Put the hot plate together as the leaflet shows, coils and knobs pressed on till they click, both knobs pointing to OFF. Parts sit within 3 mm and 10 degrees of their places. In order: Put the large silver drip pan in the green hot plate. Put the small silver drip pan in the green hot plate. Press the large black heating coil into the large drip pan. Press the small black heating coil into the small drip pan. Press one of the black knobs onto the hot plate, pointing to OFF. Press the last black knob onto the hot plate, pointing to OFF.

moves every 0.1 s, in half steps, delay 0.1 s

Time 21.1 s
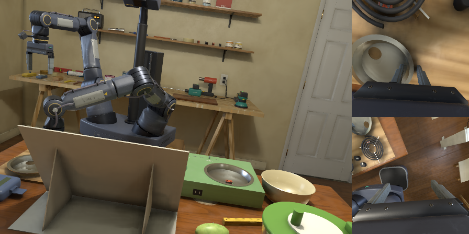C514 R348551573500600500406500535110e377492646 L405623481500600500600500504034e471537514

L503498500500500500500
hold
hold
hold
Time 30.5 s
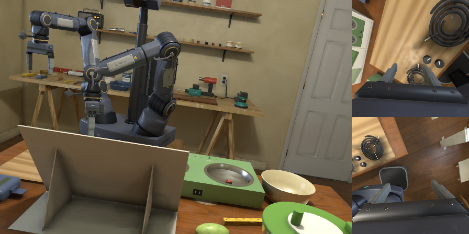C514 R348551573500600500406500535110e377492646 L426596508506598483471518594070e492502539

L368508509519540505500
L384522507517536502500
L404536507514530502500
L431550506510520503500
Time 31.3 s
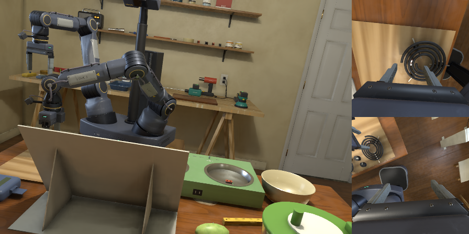C514 R348551573500600500406500535110e377492646 L391610510500600500506500600070e463524524

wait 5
L503498500
hold
hold
L503504500
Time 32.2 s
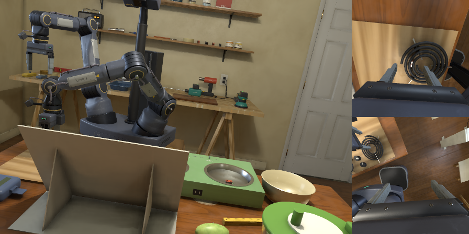C514 R348551573500600500406500535110e377492646 L391611510500600500506500600070e463525524

L504512499
L504522499
L502526499e499518488
L503524500
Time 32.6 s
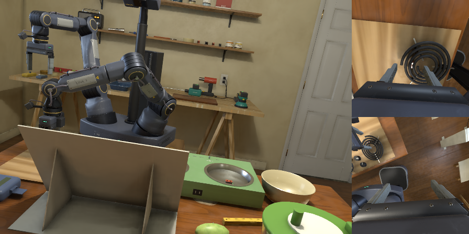C514 R348551573500600500406500535110e377492646 L391614510500600500506500600070e463526523

L503518500
hold
L501502502
hold
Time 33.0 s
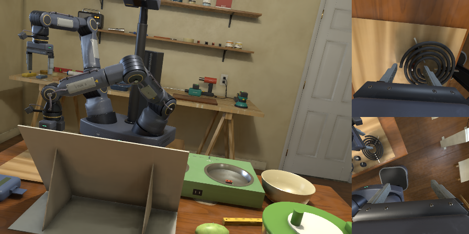C514 R348551573500600500406500535110e377492646 L391618510500600500506500600070e462528522

L501498502500500500460
L503498500500500500460
L501498502500500500460
L501498502500500500460
L501498502500500500490
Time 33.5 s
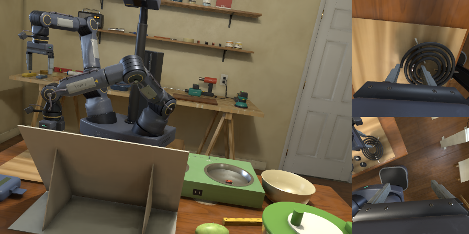C514 R348551573500600500406500535110e377492646 L391618510500600500506500600053e462528522

L501498502500500500490
L503498500500500500490
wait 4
L501484502
L501466502
L503436500
L510412500
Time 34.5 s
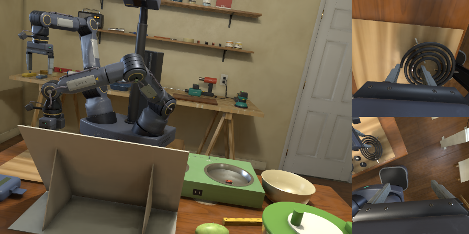C514 R348551573500600500406500535110e377492646 L391614510500600500506500600053e463527523

L535406496
L563420489
L599450481
L626474476e611464505
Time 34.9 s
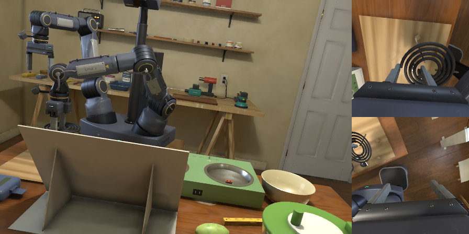C514 R348551573500600500406500535110e377492646 L400596508500600499506501600053e471518526

L640490475
L644494474
L640496475
L644498474
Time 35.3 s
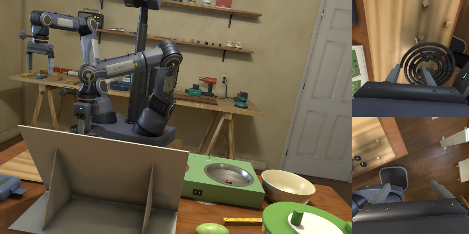C514 R348551573500600500406500535110e377492646 L428595503500600499506501600053e494510529

L644498474
L644498474
L643498472
L644498474e564488549
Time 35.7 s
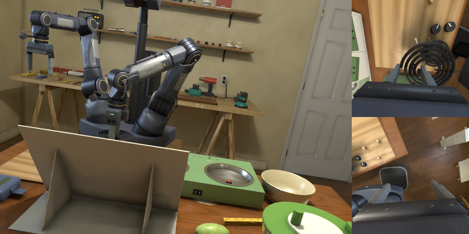C514 R348551573500600500406500535110e377492646 L458595497500600500506500600053e513505539

L643498475
L644498474
L642496473
L639496473
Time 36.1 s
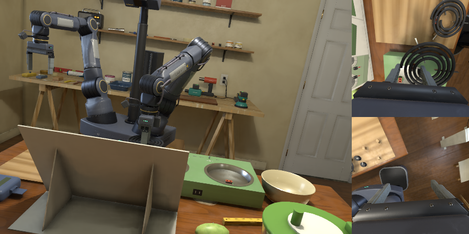C514 R349551573500600500406500535110e377492646 L488595491500600500506500600053e525502550

L640498475
L640498475
L642498473
L640498475
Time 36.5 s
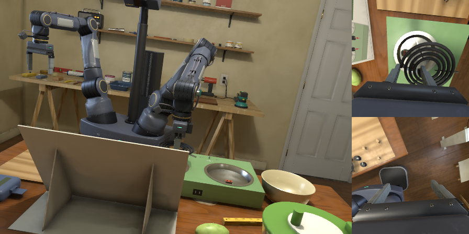C514 R349551573500600500406500535110e377492646 L517595485500600500506500600053e530502555

L640498475e538528490
L637496474500500500500
L627502477
L614508480
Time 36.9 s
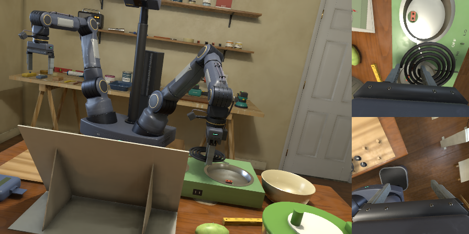C514 R349551573500600500406500535110e377492646 L546595479499600500507500600053e538507553

L586518486
L561528490
L535530496
L517528499
